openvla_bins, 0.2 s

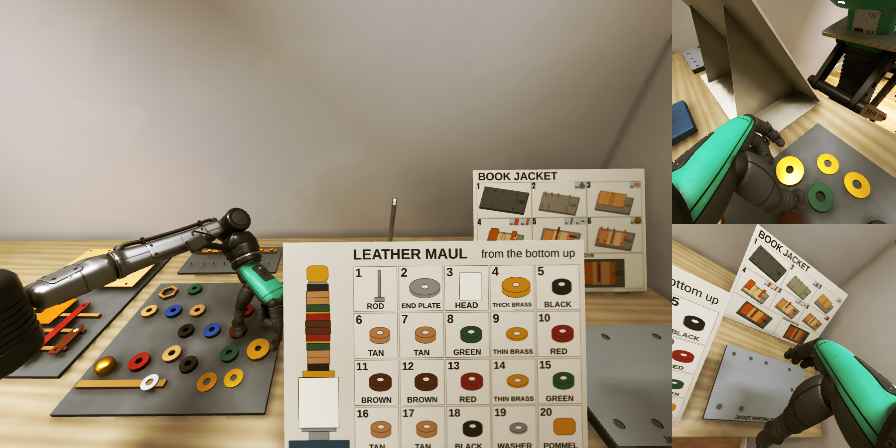R 448 89 269, 1 87 49, 33 -46 82, 96, tips 15 -12 123, 21 106 124, 4 106 125, -13 107 122, -28 104 102. L -149 213 484, -16 99 5, -93 -17 31, 42, tips 15 -8 124, 15 -86 125, 6 -44 74, -10 -40 66, -22 -39 60. Base. Camera 465, -1 -87 -49

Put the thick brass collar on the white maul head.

128 128 128 128 128 128 255 128 128 128 128 128 128 128 128 128 128 128 128 128 128 128 127 130 128 128 128 128 94 128 126 128 128 130 128 128 128 128 128 128 128 128 128 128 128 128 128
